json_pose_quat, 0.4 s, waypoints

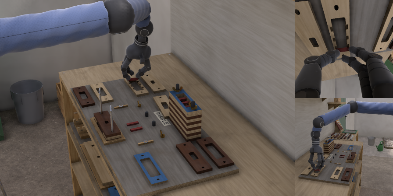R 840 213 72, -11 33 -94, -97 16 17, 14, tips 0 -23 176, 15 24 179, -15 3 175. Base. Camera 201 -1721 1025, 30 83 -47, 93 -36 -3
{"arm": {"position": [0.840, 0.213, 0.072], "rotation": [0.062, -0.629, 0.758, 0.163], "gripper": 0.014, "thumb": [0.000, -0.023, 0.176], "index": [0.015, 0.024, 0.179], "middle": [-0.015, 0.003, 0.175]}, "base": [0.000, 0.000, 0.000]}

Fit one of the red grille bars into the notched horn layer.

{"arm": {"position": [0.840, 0.212, 0.068], "rotation": [0.066, -0.629, 0.758, 0.162], "gripper": 0.000, "thumb": [0.000, -0.014, 0.173], "index": [0.015, 0.012, 0.175]}}
